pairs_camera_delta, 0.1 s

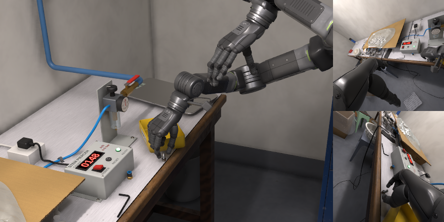R -8 128 1454, -4 89 45, -76 27 -60, 12, tips 15 28 124, 15 66 126, 6 44 74, -10 41 66, -22 39 60. L 165 -91 1177, 4 90 44, 93 -19 30, 96, tips 15 12 123, 21 -106 124, 4 -106 125, -13 -107 122, -28 -104 102. Camera 1522, -4 -90 -44

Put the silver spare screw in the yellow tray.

R: position x=+0 y=+4 z=+3 rotation rx=+0.0 ry=+0.0 rz=+0.1 grip=-6 thumb thumb_x=+0 thumb_y=+4 thumb_z=+0 index index_x=+0 index_y=-5 index_z=+0 middle middle_x=+0 middle_y=+0 middle_z=+0 ring ring_x=+0 ring_y=+0 ring_z=+0 little little_x=+0 little_y=+0 little_z=+0 | L: position x=+0 y=+0 z=+0 rotation rx=+0.0 ry=+0.0 rz=+0.1
